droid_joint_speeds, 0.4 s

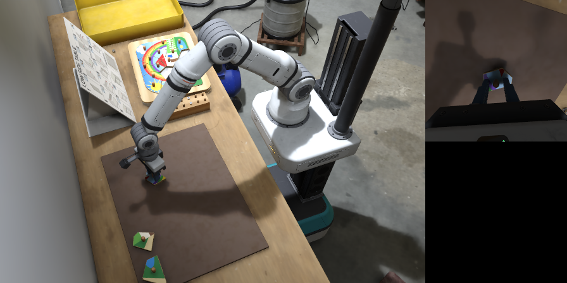R joints -6 41 101 0 38 -16, 608 60 899, 1 0 -100, 38 -93 0, 30. Torso joints 543. Base. Camera 652 827 2078, -20 -56 -80, -94 34 -1

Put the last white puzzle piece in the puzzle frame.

[0.00, 0.00, 0.00, 0.00, 0.00, 0.00, 1.00, 0.000, 0.000, 0.000, 0.000]
